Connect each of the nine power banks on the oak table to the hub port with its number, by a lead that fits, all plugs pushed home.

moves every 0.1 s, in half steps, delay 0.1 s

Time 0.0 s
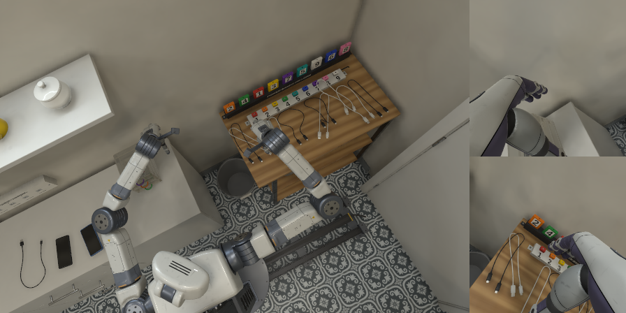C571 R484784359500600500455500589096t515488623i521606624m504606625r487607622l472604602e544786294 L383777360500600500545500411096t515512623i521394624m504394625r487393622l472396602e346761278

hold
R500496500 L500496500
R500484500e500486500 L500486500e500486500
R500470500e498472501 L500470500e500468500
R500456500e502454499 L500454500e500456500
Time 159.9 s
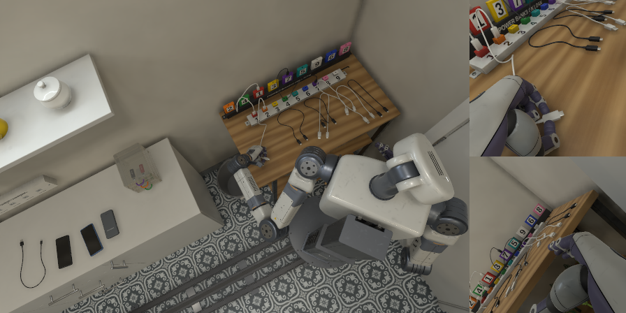C571 R617854360408498539539498592096t515488623i521606624m504606625r487607622l472604602e634836242 L486861362543590489475500403003t518467606i518442607m506456574r490460566l478460559e495817273

Lt500492497i501508497m500500497
Li501507497m500500497r500500497
Lm500500497r500500497l501500498
L499502498i501508497m500500497l501499498
L500484500500500503500m500500497r500500497l500500498
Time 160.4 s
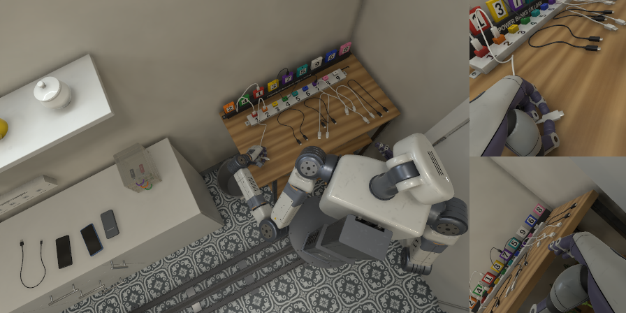C571 R617854360408498539539498592096t515488623i521606624m504606625r487607622l472604602e634836242 L486861363543590489475501403002t518466606i518442607m506456570r490460562l479460556e495817273

L497458505502502506500m500500497l500500498
L488430520512506518500m500500497r500499497l500500498e484490500
L476416537522512531500t500496498i501505497m500500497l500499498e477492506
L465422555530514543500t500496499i501504498m500499498r500499498e471498518
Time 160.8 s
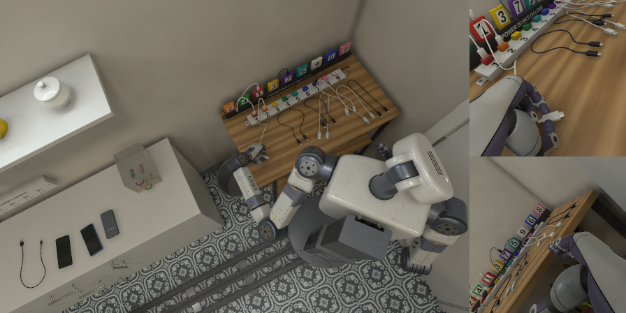C571 R616854360408498539539498592096t515488623i521606624m504606625r487607622l472604602e634836242 L485854364538592491473502404002t518466606i518443608m507456566r490460559l479460553e493816273

L458434568532516546500r500499499
L450448577535518549500r500499499
L446454580535518549500m500500501
L446456580535518549500t501495498i501505497m500500501
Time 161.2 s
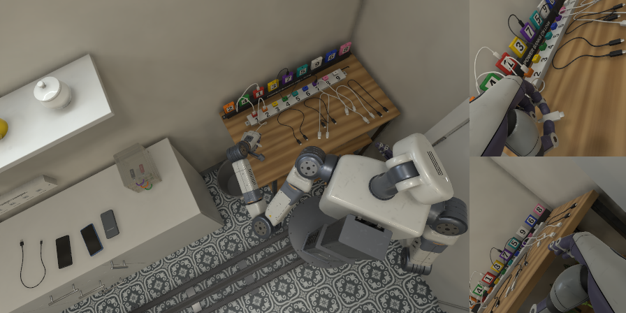C571 R616854360408498539539499592096t515488623i521606624m504606625r487607622l472604602e634837242 L476840377508599510461512409002t517466606i519443608m507455564r490458557l478459552e486816278

L446456583535516549500t501494497i501506496m500500499r500499499l500499499
L445458581536516551500t501493497i501507496
L445458581536518551500t501492497i501508496
L445458581536518551500t501492496
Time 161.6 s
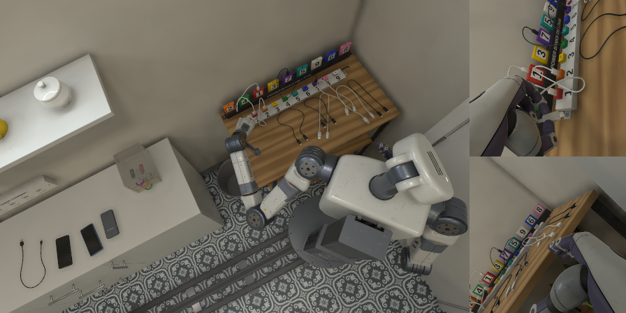C571 R616854360408498539539499592096t515488623i521606624m504606625r487607622l472604602e634837242 L464831394478592533446517418002t517466606i518443608m507455564r490457557l478458551e481817287

L443460582536518551500t501493497i501507496
L443466582536516551500t501492496i502508495
L445474578535516549500
L450494577532516546500
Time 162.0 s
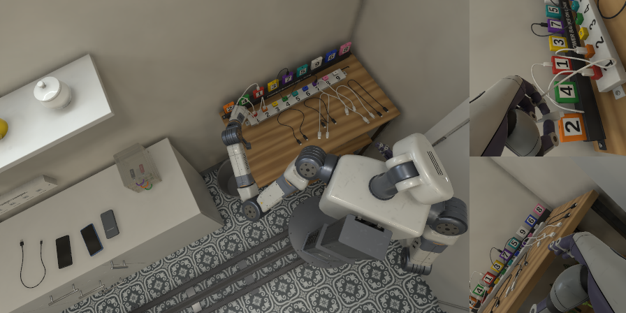C571 R616854360408498539539499592096t515488623i521606624m504606625r487607622l472604602e634837242 L452823411456569557431514429002t517466606i518443608m507455563r490457556l478458551e477819296

L454516571530514543500i501509495
L466532559523512535500
L476534543519508526500
L488522523510504515500t501493497i502508496
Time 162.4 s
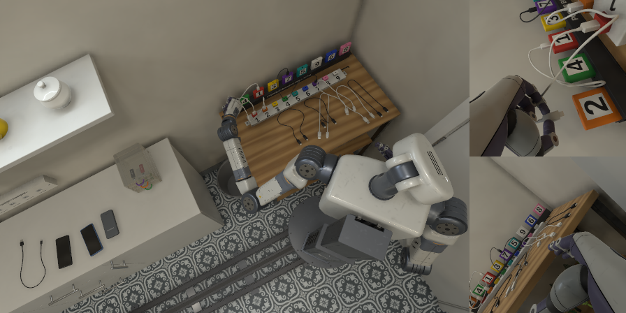C571 R616854360408498539539499592096t515488623i521606624m504606625r487607622l472604602e634837242 L443823426446542573421506439002t517466606i518443608m507455563r490457556l478458551e476822304

L496510508505502506500t500495498i501505497
Lt500496499i501505498
Lm500500501r499500501l501501501
hold
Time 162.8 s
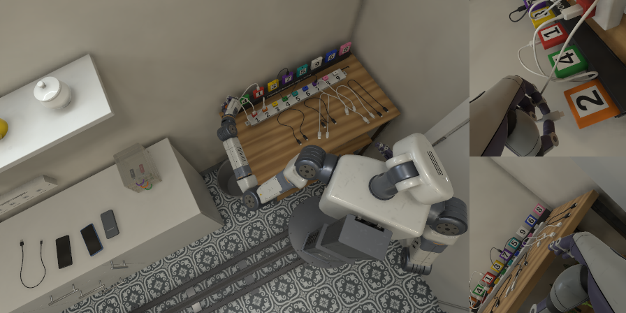C571 R616854360408498539539498592096t515488623i521606624m504606625r487607622l472604602e634837242 L441826429445535576420504441002t517466606i518443609m507455563r490457556l478458551e477823306

Li501505497m500500502
L500504500499502496500
L500508500500506490500
L500510500500508487500
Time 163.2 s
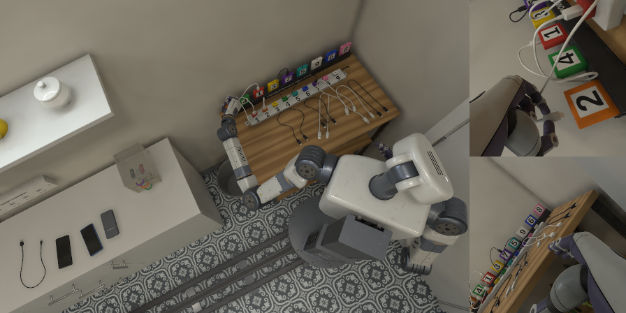C571 R616854360408498539539499592096t515488623i521606624m504606625r487607622l472604602e634837242 L441826429446535576419504441002t517466607i519443609m507455565r489457557l479459552e477823306

L500510500500508487500
L500508500501506492500
hold
L500502500
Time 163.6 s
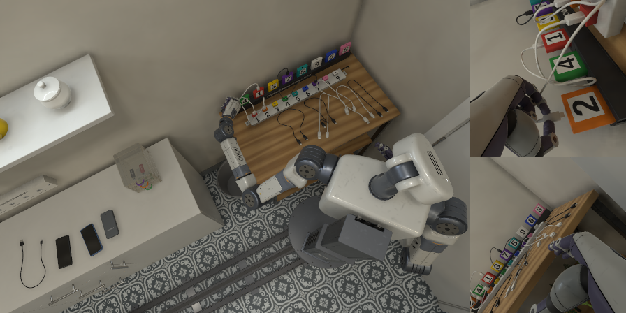C571 R616854360408498539539499592096t515488623i521606624m504606625r487607622l472604602e634837242 L442828429453539579417511445002t517466607i519443609m507455565r489457557l479459552e477824307

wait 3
L501502502
L501504502
L501506502
L500508500
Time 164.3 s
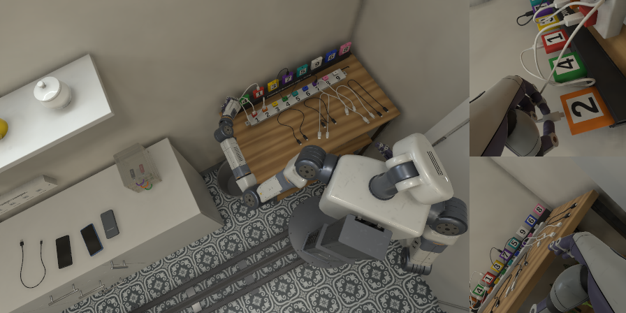C571 R616854360408498539539499592096t515488623i521606624m504606625r487607622l472604602e634837242 L442829430453539579417511446002t517466607i519443609m507455565r489457557l479459552e477824308

L500508500499500498500
hold
L500504500t502495498i501506497
Lt502494497m500500499
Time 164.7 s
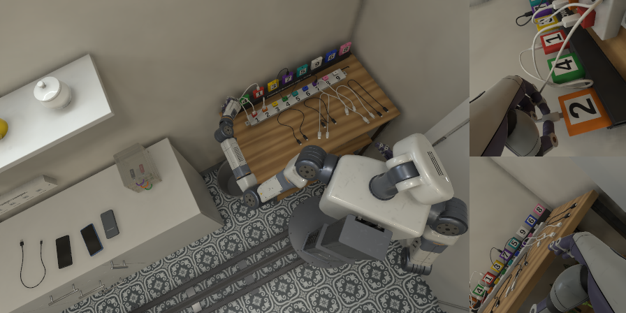C571 R617854360408498539539498592096t515488623i521606624m504606625r487607622l472604602e634837242 L442829430454540579417512445002t516466607i519443609m507455565r489457557l479459552e477824308

Lt502493497i501507496m500500498r500500499l500499499
Lt502492497i502508496
Lt502491496i502510495
Lt503485492i503514491
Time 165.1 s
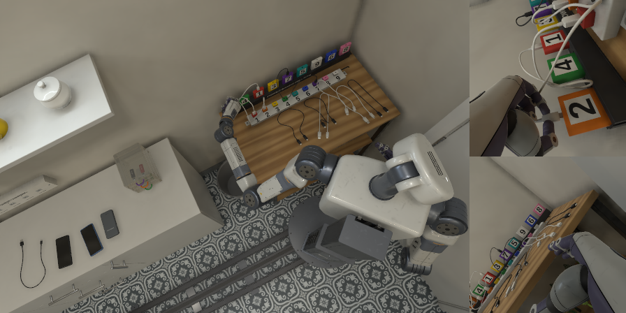C571 R616854360408498539539498592096t515488623i521606624m504606625r487607622l472604602e634837242 L442829429454540579417511445002t517466606i518443609m507455564r490457557l478458551e477824308

Lt503482490i503517488
L498506501
L498510501
L497514500r500499499
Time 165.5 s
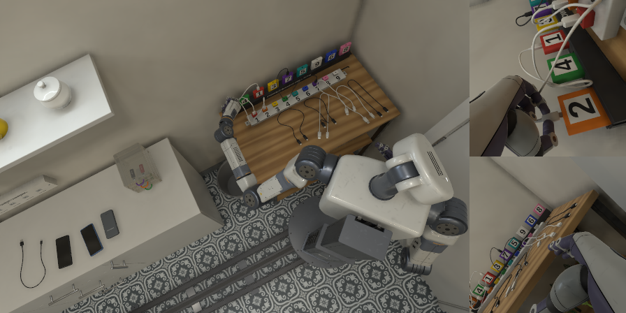C571 R616854360408498539539498592096t515488623i521606624m504606625r487607622l472604602e634837242 L442830429453540579417511445001t517465606i518443609m507455563r490458557l478458551e477824308

L497516500
L497516500
hold
hold
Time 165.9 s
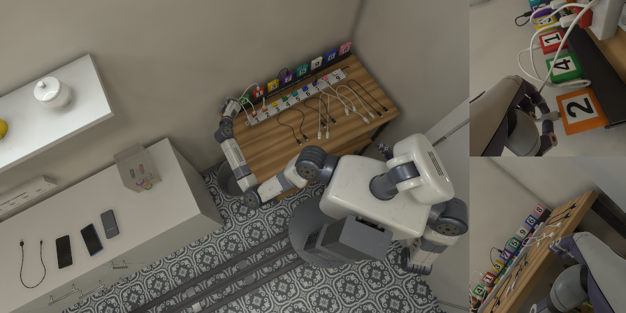C571 R617854360408498539539498592096t515488623i521606624m504606625r487607622l472604602e634837242 L442830429453539579417512446001t516465606i518443609m507455563r490457556l478458551e478824308

hold
hold
hold
hold
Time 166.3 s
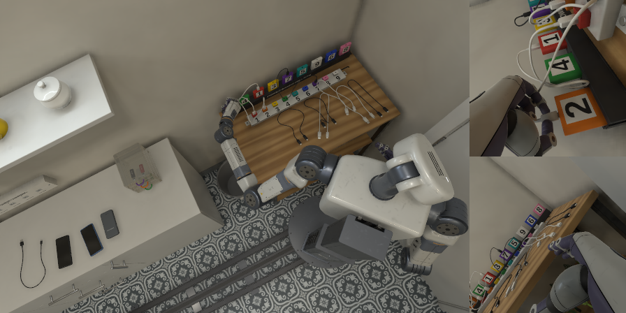C571 R617854360408498539539498592096t515488623i521606624m504606625r487607622l472604602e634837242 L442831429454540579417512445000t515464606i518443609m507455563r490457556l478458551e478825308

hold
hold
hold
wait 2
L500508500
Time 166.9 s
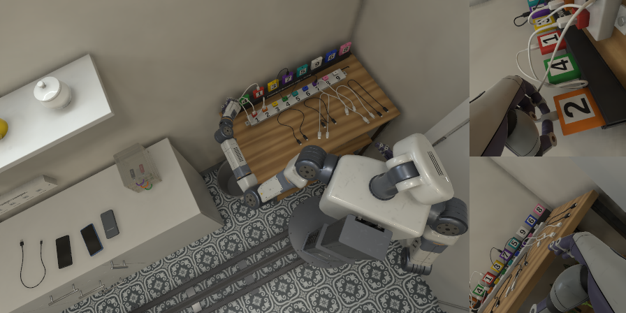C571 R617854360408498539539498592096t515488623i521606624m504606625r487607622l472604602e634837242 L442831429454540579417512445000t516465606i518443609m507455563r490457556l478458551e478825308

L497512500
L497516500
L497520500
L496524498
L494526499
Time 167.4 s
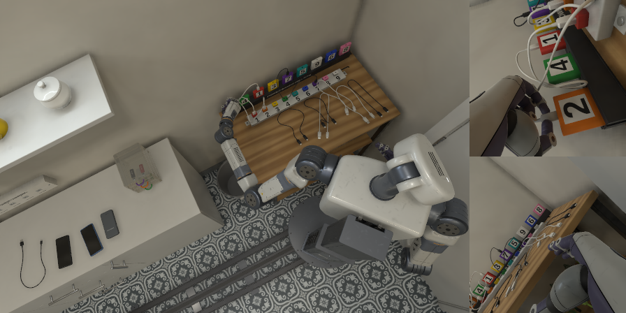C571 R617854360408498539539498592096t515488623i521606624m504606625r487607622l472604602e634837242 L442831429453539579417512446000t515464606i518442609m507455563r490457556l478458551e478825308

hold
hold
hold
L497514500t506485492
L497510500t505489495i503512492m500500502r500501502l500501501
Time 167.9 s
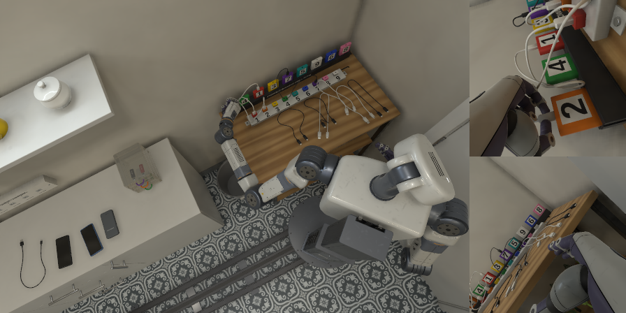C571 R617854360408498539539498592096t515488623i521606624m504606625r487607622l472604602e634837242 L441832429453539579417512446000t514464605i518442609m507455563r490457556l478458551e479825308

L498504501t505499500i501502497m500500506r500501503l501501502
L500502500t503506503i499494499m500499508r500502508l501502507
L500502500t503508501i496494498m500502508r500501505l500502505
L503494497498500501500t501508501i497493499m500500505l500501503
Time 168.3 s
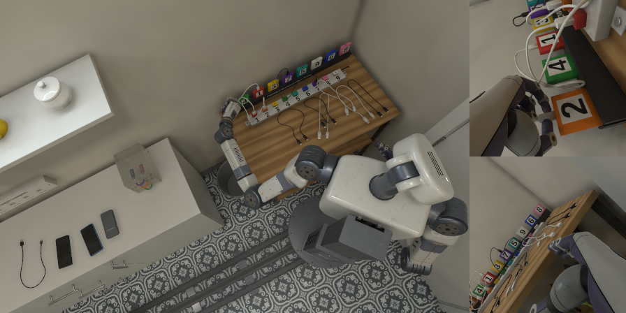C571 R616854360408498539539498592096t515488623i521606624m504606625r487607622l472604602e634837242 L441832429454540579417512445002t517465606i520440608m507455568r490458559l479459554e478825308

L510482484491502495500t500503500i498497500m500501503r500500502l500500502
L522474467478502489500
L540466454468502483500t500499500i500501500r500500502
L560466451462504479500i500501500r500500502l500500501
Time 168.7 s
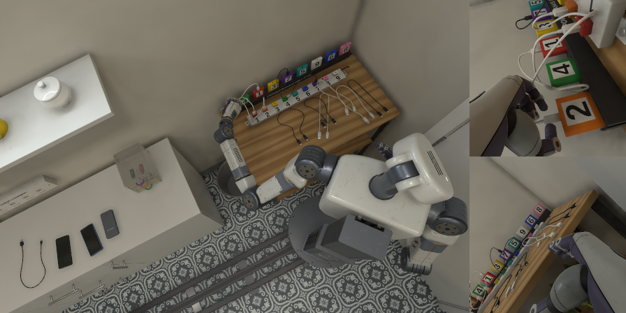C571 R616854360408498539539499592096t515488623i521606624m504606625r487607622l472604602e634837242 L443830426456547577417511445011t518471607i517434608m507456574r490459564l478460558e475822305

L588478462461504478500
L609496476461504478500r500501501
L623508490462504479500l501500501
L626512493465504479500
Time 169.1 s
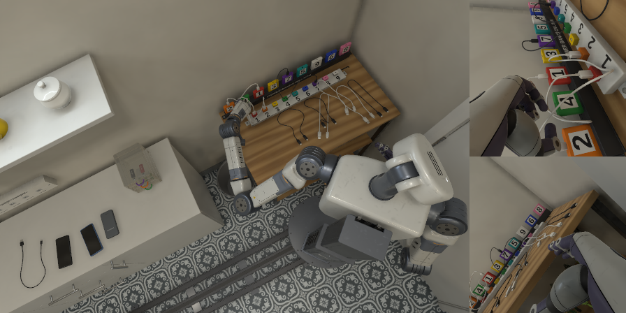C571 R616854360408498539539498592096t515488623i521606624m504606625r487607622l472604602e634837242 L460827418465570562417508445010t518471607i517435608m507457574r490459566l478461559e468812299

L624512494466502481500
L626512496466502481500
L626512496466502481500
L626514496466504481500
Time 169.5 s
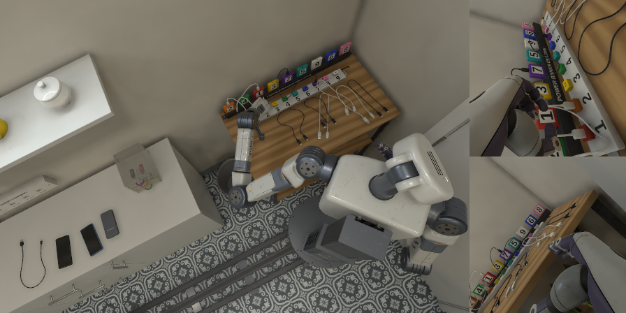C571 R616854360408498539539498592096t515488623i521606624m504606625r487607622l472604602e634837242 L485829416476586544417505445010t518471607i517435608m507457574r490460566l479461560e463809306

L626514496466504481500
L623514495468504480500
L623514495468502480500
L626514496466502481500e504500597
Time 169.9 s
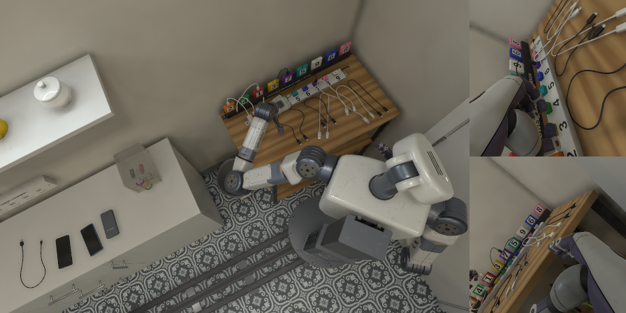C571 R616854360408498539539499592096t515488623i521606624m504606625r487607622l472604602e634837242 L510833414488596524416503446010t518471607i517435608m507457574r490460566l479461560e459807321

L626516496466504481500
L624516497466504481500
L624522497465504479500
L618528496464502478500e550532583
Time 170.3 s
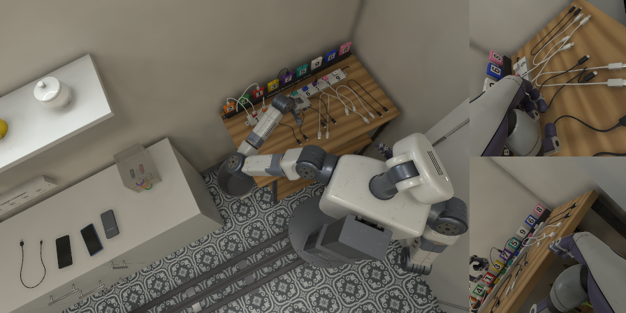C571 R616854360408498539539499592096t515488623i521606624m504606625r487607622l472604602e634836242 L535836412501600501415501447010t518471607i517435608m507457574r490460566l479461560e461807341

L600548499460502476500e562550557
L575566501457504473500e566558534
L542570504463504476500
L518560503473502483500
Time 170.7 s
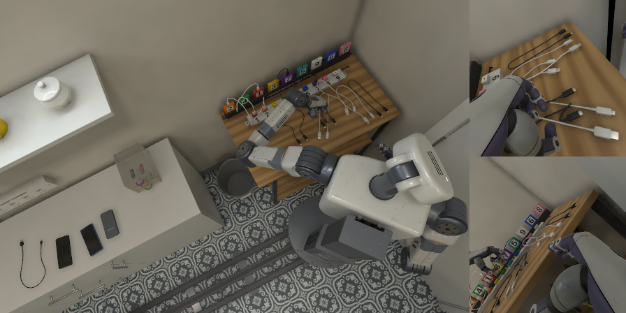C571 R616854360408498539539499592096t515488623i521606624m504606625r487607622l472604602e634837242 L555845411515595474414500449010t518471607i517435608m507457574r490460566l479461560e472814354

L504536502485500491500
hold
hold
hold
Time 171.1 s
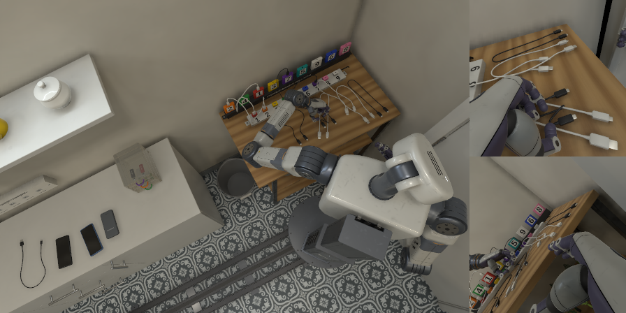C571 R616854360408498539539499592096t515488623i521606624m504606625r487607622l472604602e634837242 L558853410522590462414499450010t518471607i517435608m507457574r490460566l479461560e477819354

Lt496491505i502505502
hold
Lt497490505i502505502
Lt498495503i502506501
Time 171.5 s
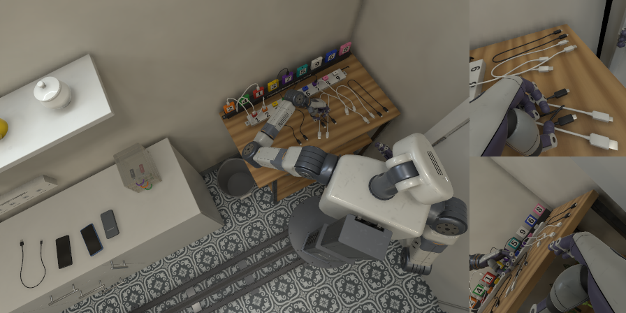C571 R616854360408498539539499592096t515488623i521606624m504606625r487607622l472604602e634837242 L558853410522590462414500450001t514464611i519439610m507457574r490460566l479461560e477819354

Lt499498504i502506501
Lt499501504i501506501
Lt499502504i500506501
Lt499503503i500506500
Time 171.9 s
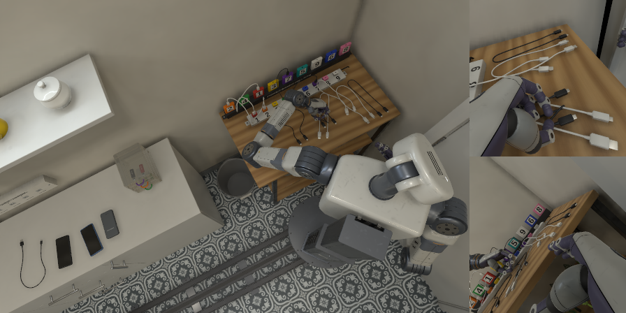C571 R616854360408498539539499592096t515488623i521606624m504606625r487607622l472604602e634837242 L558853410522590462414500450000t513461616i521446611m507457574r490460566l479461560e477819354

Lt499502503i500504501
Lt499502503i500501502
Lt499502503i500499503
Lt499502502i499498503
Lt499502502i499497503
Lt500503502i500496504
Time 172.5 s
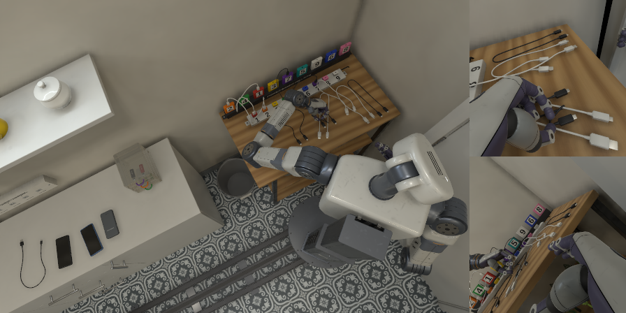C571 R616854360408498539539499592096t515488623i521606624m504606625r487607622l472604602e634837242 L558853410522590462414500450000t511465621i521450614m507457574r490460566l479461560e477819354

Lt500512504i499485509
Lt502527504i498467511
Lt504538501i496458506
Lt504535498i495463500
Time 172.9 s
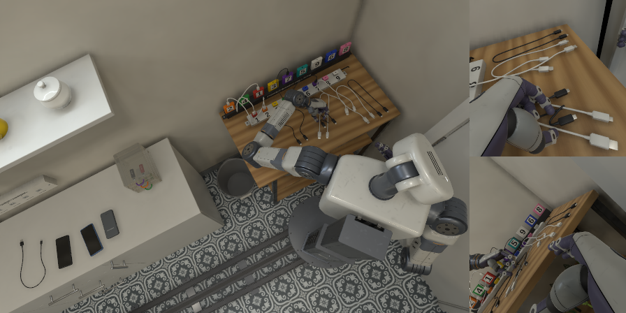C571 R616854360408498539539499592096t515488623i521606624m504606625r487607622l472604602e634837242 L558853410522590462414500450018t511477625i520433625m507457574r490460566l479461560e477819354

Li497477496
hold
hold
hold
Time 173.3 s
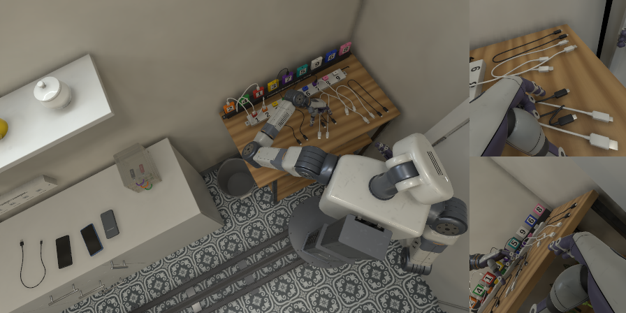C571 R616854360408498539539499592096t515488623i521606624m504606625r487607622l472604602e634837242 L558853410522590462414500450071t515511623i515395624m507457574r490460566l479461560e477819354

L503500495500502500500t500495501i499510502
L506500488t500489501i499518502
L509500482t500485501i500516501
L509500482t500487500i500511500
L510500484t500489500i500511500
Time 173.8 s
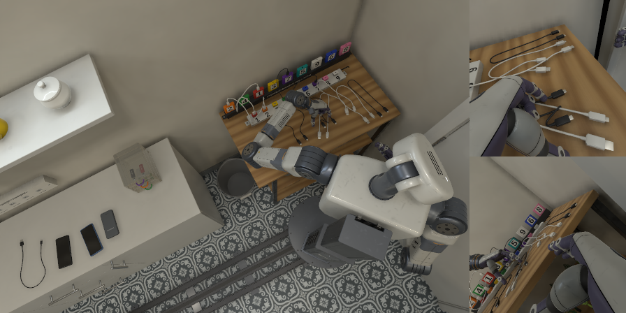C571 R616854360408498539539499592096t515488623i521606624m504606625r487607622l472604602e634837242 L559853409521590462413500450053t515502625i515410626m507457574r490460566l479461560e476819353

L509500485t500488500i500512500
Lt500487500i500512500
L502500496502502499500t500489500i500512500
Lt500491500i500512500
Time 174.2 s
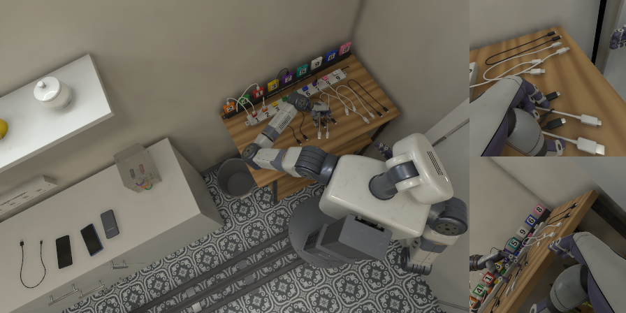C571 R616854360408498539539499592096t515488623i521606624m504606625r487607622l472604602e634837242 L560852406521590462413500450032t515487625i515423625m507457574r490460566l479461560e476819352

Lt500491500i500511500
Lt500491500i500506500
Lt500493500
Lt501493498i502510497m500500499r500500499l500500499
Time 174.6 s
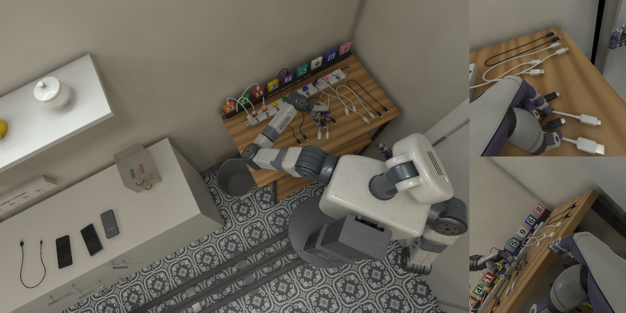C571 R616854360408498539539499592096t515488623i521606624m504606625r487607622l472604602e634837242 L560852406522590462413500451015t515476625i515436626m507457574r490460566l479461560e476819352

Lt500496500i500502500m499500500r500500501l500501500
Lt500492498i501509498r500500499l500500499
Lt501483495i502515494m500500497r500500497l500500498
Lt500500501i500497501m500500501r500499500l500500501
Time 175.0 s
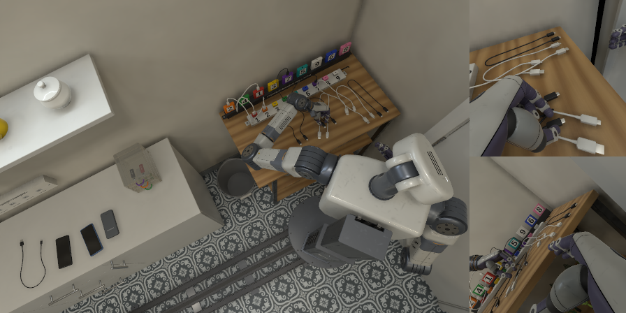C571 R616854360408498539539499592096t515488623i521606624m504606625r487607622l472604602e634837242 L560853406522590462413500451005t515469624i516441625m506457574r490460566l479461559e476819352

Lr500500501l500500501
Li498489503m500500502
hold
Lt500501500
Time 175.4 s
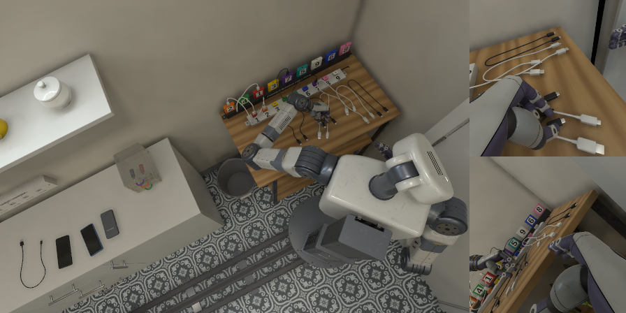C571 R616854360408498539539499592096t515488623i521606624m504606625r487607622l472604602e634837242 L560852406522590462413500451005t515468625i516439625m506456574r490460566l478461560e476819352

hold
hold
L503510495
L508518491
L508524491
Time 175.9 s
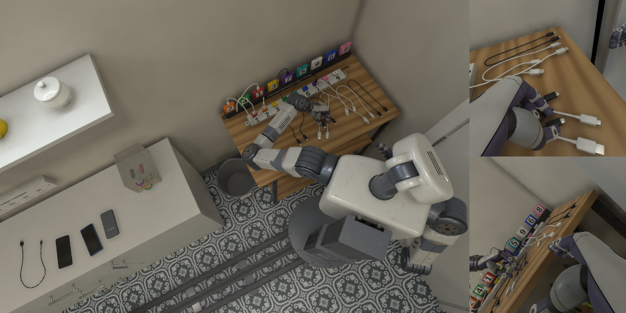C571 R616854360408498539539499592096t515488623i521606624m504606625r487607622l472604602e634837242 L561854405522590462413500451006t515468625i515438625m506456574r490460566l478461560e476819352

L503520495
L499514498
L499510498498502501500
Li500498501
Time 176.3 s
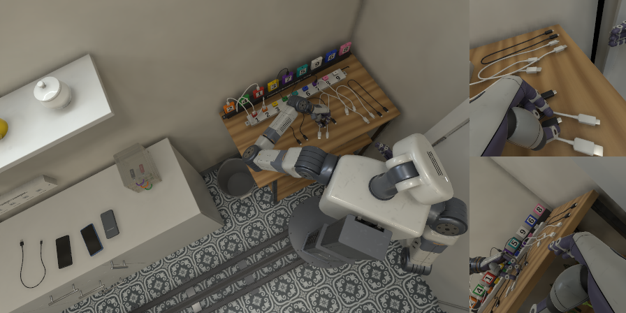C571 R616854360408498539539498592096t515488623i521606624m504606625r487607622l472604602e634837242 L562856405522590463413501451006t515468625i516439625m506456574r490460566l478461560e477821351

Li499497501
Lt499500500
Lt499494500i500503501
hold
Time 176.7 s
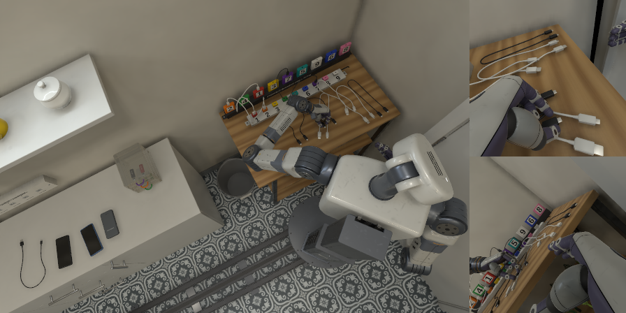C571 R616854360408498539539498592096t515488623i521606624m504606625r487607622l472604602e634837242 L562856405522590462413501451006t516468625i516439625m506456574r490460566l478461560e477821351

Li501505500
Lt499497499
Lt500492497i501509497m500500499r500500499l501500499
Lt500487496i502513496m500500497r500500497l501500497
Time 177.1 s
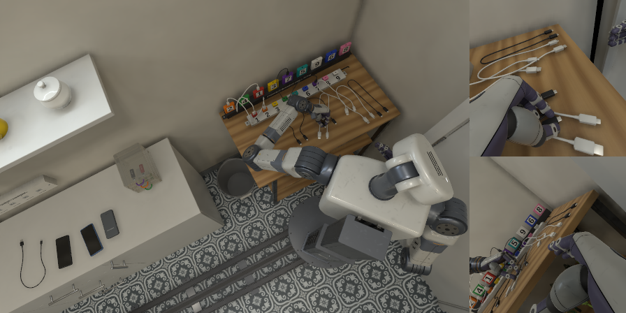C571 R616854360408498539539498592096t515488623i521606624m504606625r487607622l472604602e634837242 L562856405522590462413501451002t516466625i516442626m506456574r490460566l478461560e477821351

Lt500484495i502515495
Lm500500497r500500497
Lt500490497i502509497m500500497r500500497l500500498
Lt500491497m500500497l500500498
Lm500500497r500499498l500499498
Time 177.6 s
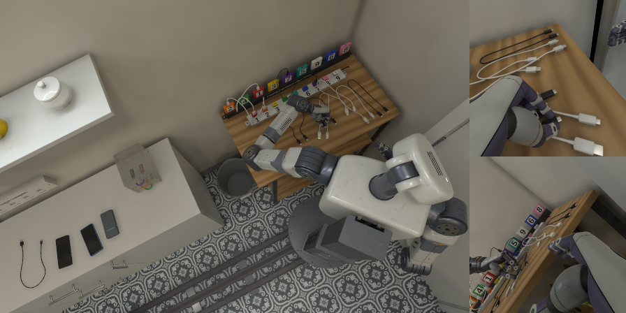C571 R616854360408498539539498592096t515488623i521606624m504606625r487607622l472604602e634837242 L562856405522590462413500452000t516465625i516443626m506456570r490460562l479461556e477821351

hold
L499500496
L499484493
L502474483
L505472468i500505498
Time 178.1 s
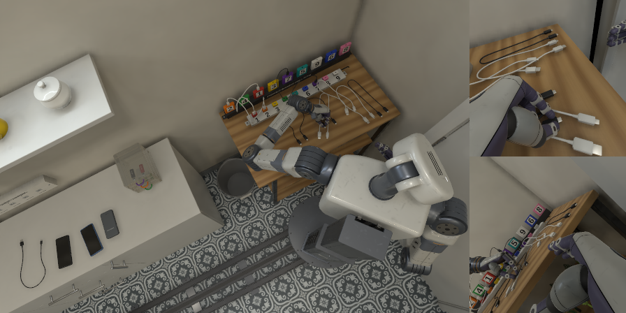C571 R616854360408498539539499592096t515488623i521606624m504606625r487607622l472604602e634837242 L562855404521590462412500452000t516461623i517447625m506456568r490459560l479460554e477820351

L515480455500498500500t500495499i500505498r500499499
L524488450500494500500t499500501i499500501m500500507r500501506l500501505
L535496454500490500500i500501501
L545502463500486500500t499498501
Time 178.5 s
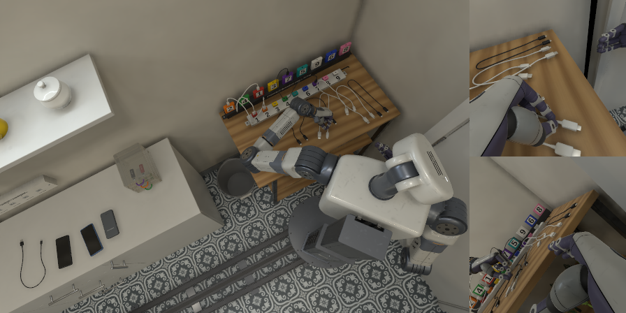C571 R616854360408498539539498592096t515488623i521606624m504606625r487607622l472604602e634837242 L564851397522590462413500450000t516460623i517448625m506457569r490459561l479460555e474819348

L552506475499480498500t500496501
L554508490499478498500t500497499i500504499
L537506498500484500500t501493497i501509497m500500497r500499498l500500498
Lt500495498i501507498r500500497
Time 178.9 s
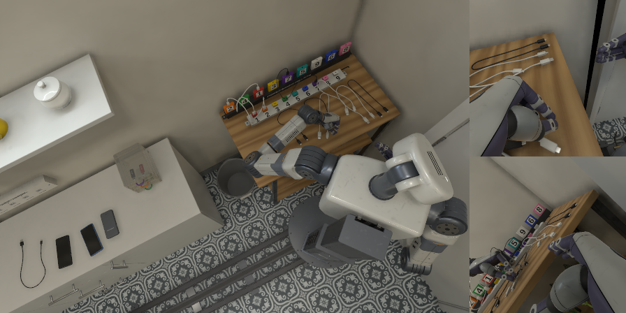C571 R616854360408498539539499592096t515488623i521606624m504606625r487607622l472604602e634837242 L572851391526590464419500442000t515460625i517447626m506456574r490460566l478461559e478824344

Lm500500497l501500497
Lm500500497r500500497
L500500500t501495499i501504499
Lt500504501i499492502l500499499
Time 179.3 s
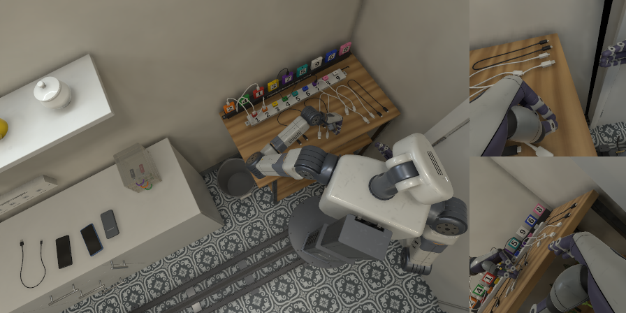C571 R616854360408498539539499592096t515488623i521606624m504606625r487607622l472604602e634837242 L576852391527590466422500438000t515460625i517449625m506456571r490460563l479461557e480826344

Lt500521503i498471504m500500501r500500501
Lt499538501i498459501m500500503r500500502l500500501
Lt501545498i500459498m500500505r500500503
Lt501534496i500468495l500500502
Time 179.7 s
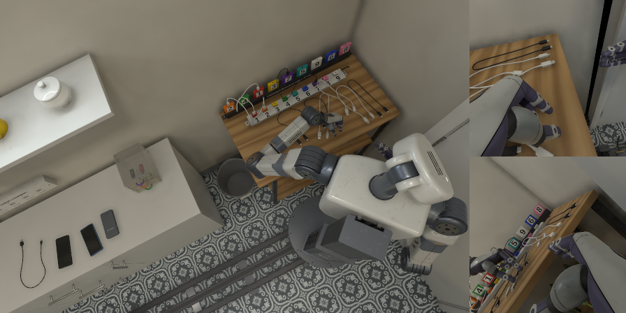C571 R616854360408498539539499592096t515488623i521606624m504606625r487607622l472604602e634837242 L576852391527590466422500438022t515478628i515426629m506456571r490460563l479460556e480826344

Lt501519496r500500502l500500502
hold
Lr500500501
Lt500497501i500502501l500501501
